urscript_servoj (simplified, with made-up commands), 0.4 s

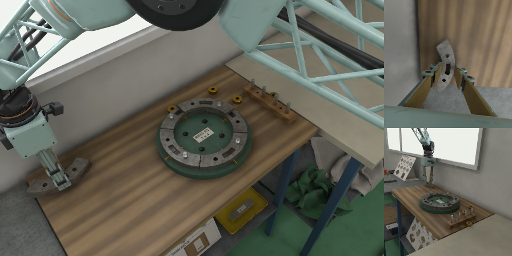R joints 59 61 66 0 53 -53, 537 -850 867, 0 0 -100, 10 99 0, 41. Torso joints 150. Base. Camera 554 -224 1585, -41 -53 -74, -76 65 -5
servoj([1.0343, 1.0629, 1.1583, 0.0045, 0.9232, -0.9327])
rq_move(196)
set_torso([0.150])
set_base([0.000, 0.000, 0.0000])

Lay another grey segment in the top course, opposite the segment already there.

servoj([1.0354, 1.0381, 1.1631, 0.0025, 0.9428, -0.9283])
rq_move(210)
